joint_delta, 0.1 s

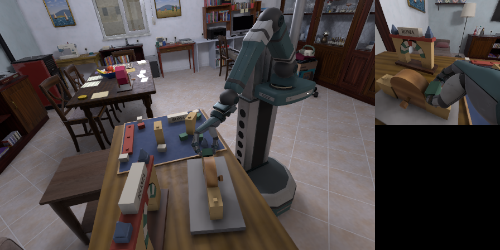R joints 73 38 102 -13 53, 289 -634 120, 58 -25 -78, -39 -92 1, 35, tips 15 20 124, 21 70 126, 4 70 126. Torso joints 636. Base. Camera 768 -887 589, -79 31 -53, 41 91 -9

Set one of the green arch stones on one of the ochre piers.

R499506496501502486t501515497i500491498m500494499 B500500500
